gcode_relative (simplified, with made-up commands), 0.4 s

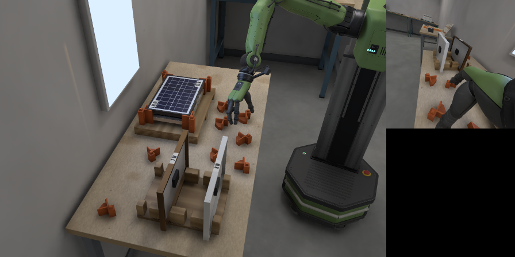R 565 -405 129, 15 28 -95, 94 -33 5, 96, tips 15 -12 123, 24 102 126, 6 106 125, -10 40 75. Base. Camera 1624 -70 972, -68 -36 -64, -46 89 0

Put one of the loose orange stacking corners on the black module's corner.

G91 G1 X0.0 Y-0.1 Z-2.6
M100 (ring) -0.4 -0.1 -1.5
